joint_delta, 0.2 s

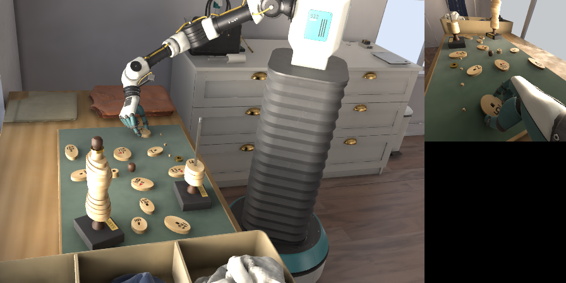R joints -3 61 55 118 -53 -39, 338 -579 27, 8 51 -86, 99 -15 0, 28, tips 15 15 124, 16 73 125, 7 44 66, -10 40 59, -21 40 53. Torso joints 382. Base. Camera 1768 -70 822, -87 -14 -47, -22 97 11

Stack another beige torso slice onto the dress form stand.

R458535557529531535485t502526494i503474492m500500499r500501499l500500499 B500500500
